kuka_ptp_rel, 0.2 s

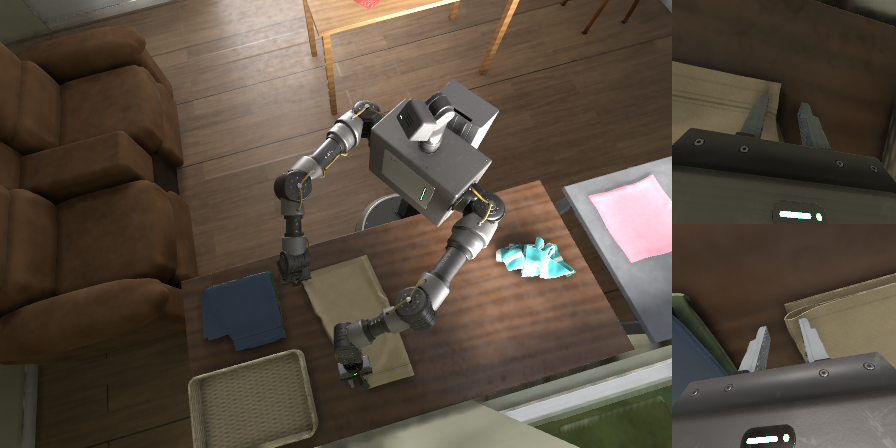R joints 100 -2 -128 62 -59 26 -82, 626 -77 29, 0 0 -100, -87 50 0, 39. L joints 94 11 -127 48 -70 -3 11, 718 346 29, 25 44 -87, 87 -49 0, 39. Torso joints 625. Base. Camera 643 276 1367, -20 -29 -93, -72 70 -7

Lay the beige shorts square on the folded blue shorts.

R: PTP_REL {A1 0.08, A2 -0.54, A3 -0.87, A4 -2.31, A5 -0.15, A6 1.58, A7 -1.45}
L: PTP_REL {A1 -0.40, A2 -1.67, A3 -0.50, A4 -3.68, A5 0.22, A6 1.63, A7 -1.83}
L: GRIP(39.4)
